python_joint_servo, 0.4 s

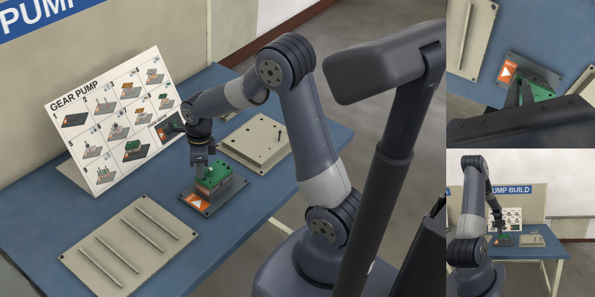R joints -2 34 95 0 51 138, 479 14 97, -1 0 -100, 70 -72 0, 9. Torso joints 535. Base. Camera -222 700 1081, 49 -55 -67, -74 -68 2
arm.servo_j([-0.034, 0.598, 1.664, -0.005, 0.887, 2.408])
arm.gripper.move(0.009)
torso.move(0.535)
base.move(0.000, 0.000, 0.000)

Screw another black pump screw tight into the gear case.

arm.servo_j([-0.039, 0.598, 1.666, -0.010, 0.885, 2.912])
arm.gripper.move(0.000)
